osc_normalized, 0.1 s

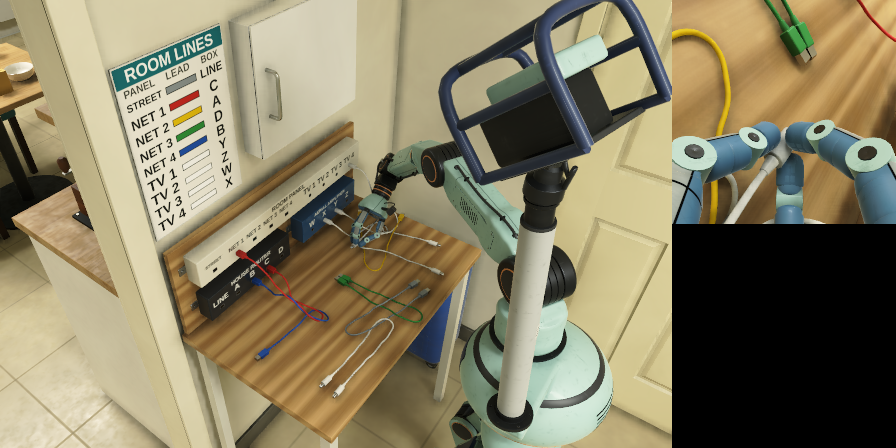R 534 -149 53, -3 79 -61, 88 31 36, 9, tips 0 -11 147, 9 5 147, -11 11 146. Base. Camera -186 913 1200, 46 -61 -64, -80 -60 -1

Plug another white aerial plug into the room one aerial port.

[0.004, -0.061, 0.092, -0.002, -0.002, -0.067, 1.00, 0.000, 0.000, 0.000, 0.000, 0.000, 0.000, 0.000, 0.000, 0.000, 0.000, 0.000, 0.000]
